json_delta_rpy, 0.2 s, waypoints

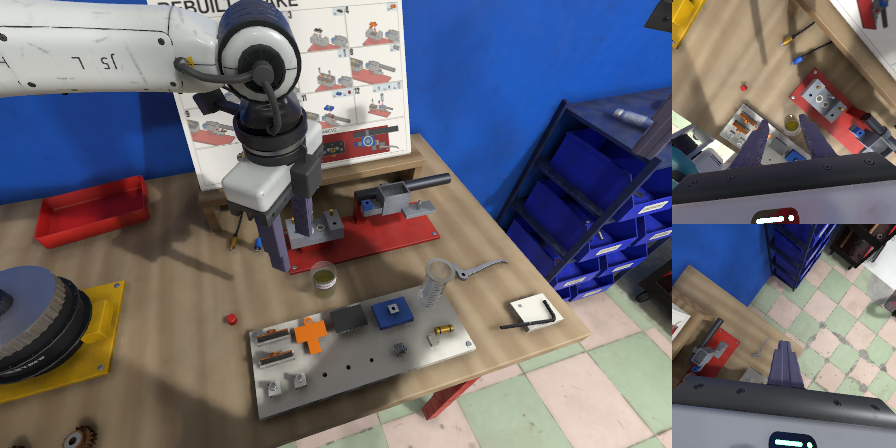R 448 -347 285, 18 -18 -97, -71 -70 0, 0. L 429 63 127, 3 0 -100, 91 -41 3, 57. Base. Head 0 48. Camera 149 0 481, 67 0 -74, 0 -100 0

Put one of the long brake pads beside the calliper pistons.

{"right": {"position": {"x": -0.1, "y": 0.0, "z": 0.1}, "rotation": {"roll": -0.1, "pitch": 0.0, "yaw": 0.0}}, "left": {"position": {"x": -47.7, "y": 7.8, "z": -7.9}, "rotation": {"roll": 1.0, "pitch": 0.2, "yaw": -20.0}}, "head": {"pan": -0.1, "tilt": 0.0}}
